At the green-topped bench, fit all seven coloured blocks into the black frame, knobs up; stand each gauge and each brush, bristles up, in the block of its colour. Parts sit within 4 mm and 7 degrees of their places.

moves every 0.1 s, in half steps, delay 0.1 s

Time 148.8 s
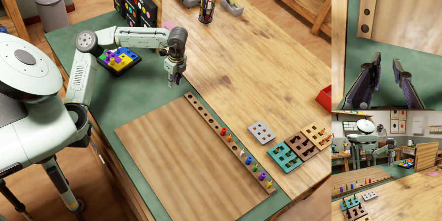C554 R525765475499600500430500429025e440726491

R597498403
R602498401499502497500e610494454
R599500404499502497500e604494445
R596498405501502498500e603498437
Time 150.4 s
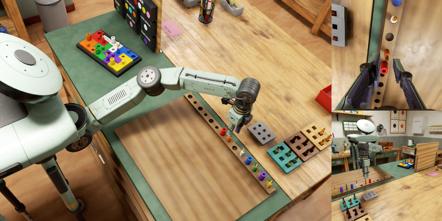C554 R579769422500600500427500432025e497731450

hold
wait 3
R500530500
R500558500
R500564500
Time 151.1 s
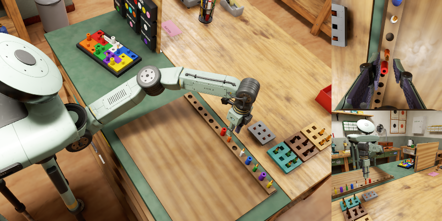C554 R579775422500600500427500432025e497734453

R500546500500500500482e497514516
R499524497
hold
hold
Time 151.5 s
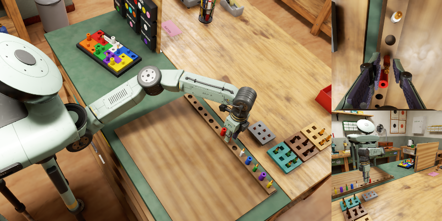C554 R579781421500600500427500432018e497736455

hold
hold
hold
R500500500500500500496
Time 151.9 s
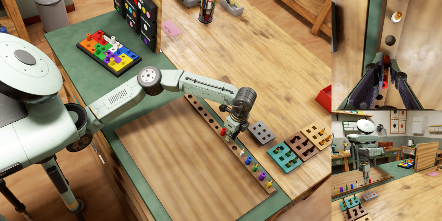C554 R579781421500600500427500432010e497736455

R499494502
R499468502
R494436504
R475416519
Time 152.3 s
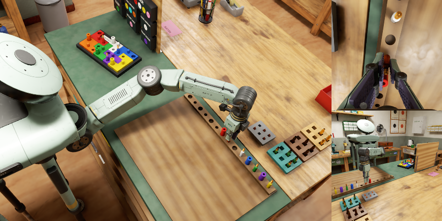C554 R579777422500600500427500432010e496733453

R449416540e456452532
R422436565500498500500e428454567
R405460580e410466589
R394482588499498502500e404496601
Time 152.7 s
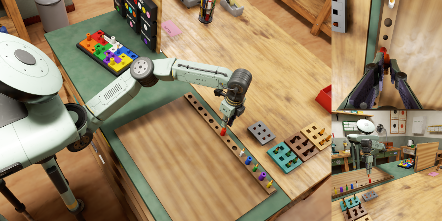C554 R567762431501600501427501431010e483725465

R389492590e403512599
R390498593499498502500e398516589
R390498593e392508574
R388498592499498504500e384508565
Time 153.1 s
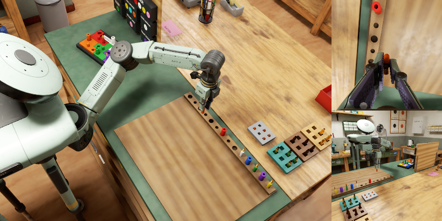C554 R542760452501600501428501430010e461726484

R389498590499498504500e386510553
R388498592e384514546
R390498593499498502500e380508533
R391498591e379506522
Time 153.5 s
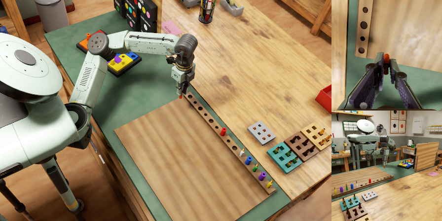C554 R522759468501600500429501430010e437728493

R389498590499498502500e383514517
R391498589499498502500e391522511
R390498593e392522503
R388498592e394512491
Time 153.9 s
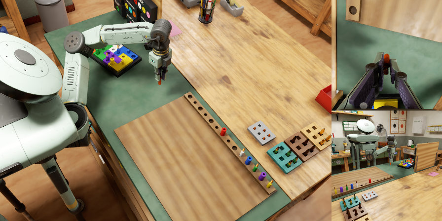C554 R497759489501600500430500428010e413732496

R391496591499498502500e394498478
R391496589e400492470
R391498591502498501500e411498469
R390498593502498501500e417492463
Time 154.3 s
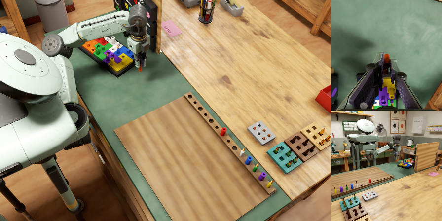C554 R474758508500600499431500428010e392732490

R390498593e430496465
R391496591502498501500e443506473
R392498587502498501500e455506477
R389498590e462490473
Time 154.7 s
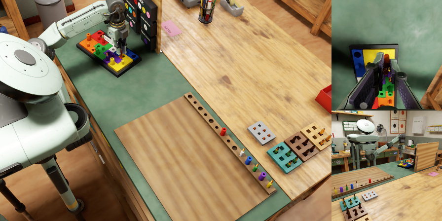C554 R454757524501600500432500427010e380733484

R391500591501498503500e471492478
R396510588e480508491
R401528584502498501500e482522498
R416556570e480534502
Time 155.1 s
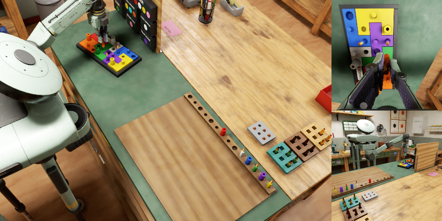C554 R432758542500600499433500426010e375734481

R439576552502498501500e478542503
R470574528e480536502
R490558511e484518497
R497532501e491504495
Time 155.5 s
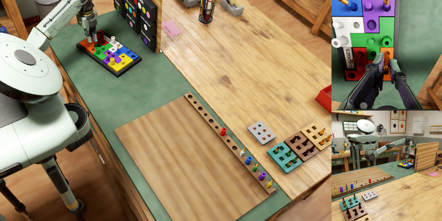C554 R420772551500600500433500425010e370740481

R500512500500500500500e497498497
hold
hold
hold
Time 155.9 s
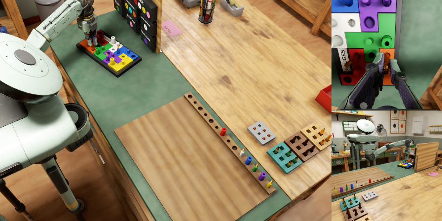C554 R420775551500600500433500425010e370740481

R501504498
R501512498
R500518500
R500518500
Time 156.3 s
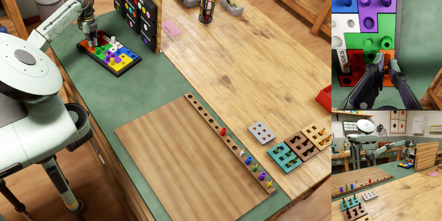C554 R420778551500600500433500426010e369741481

R500518500
R500512500
R500508500500500500510
R500504500500500500508
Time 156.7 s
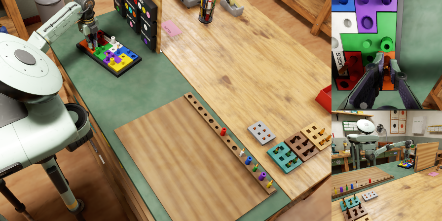C554 R420780551500600500433500425011e369743481

hold
hold
R500494500
R500470500
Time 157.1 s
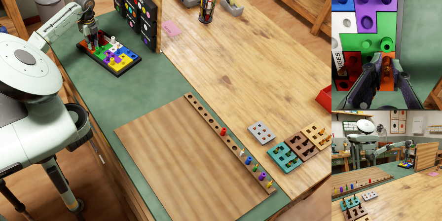C554 R420780551500600500433500425018e369743481

R503444499e515468499
R514438488
R532450473
R563466447e509478497
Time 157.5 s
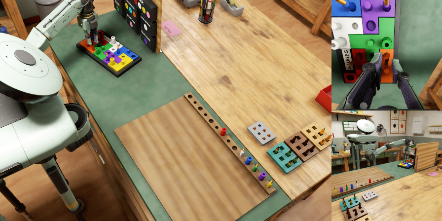C554 R425768548500600500433500425018e371737481

R588480423500502500500e509478497
R605488410e513480500
R606496408e519482506
R606498408498502499500e528482511
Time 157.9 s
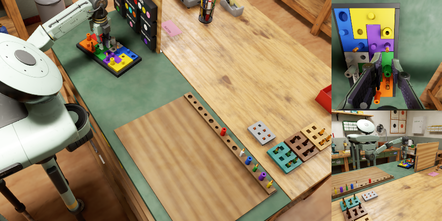C554 R446766529500600501433500426018e374733480

R606500408498502499503e537492521
R608500407498502499503
R611500405e558500534
R608500407e566502536
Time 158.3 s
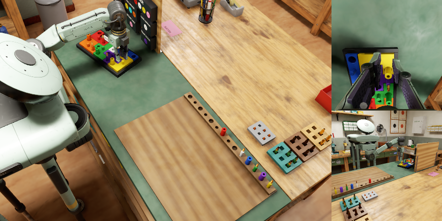C554 R465765513499600501432500427021e384731485

R606500408499502497500
R608500407
R608498407498502499500e591472517
R608498407e597468511
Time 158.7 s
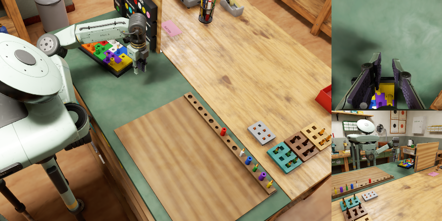C554 R490765491499600500431500428021e400728491

R609500405498502499503e611494519
R608500407499502497503
R610500407
R607498409501502498500e627506497
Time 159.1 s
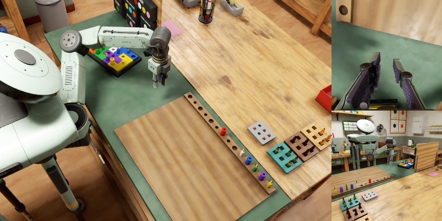C554 R510765474500600500430500429024e424726493

R606498408
R605500410
R608500407e623488458
R607500409501502498500e624508456
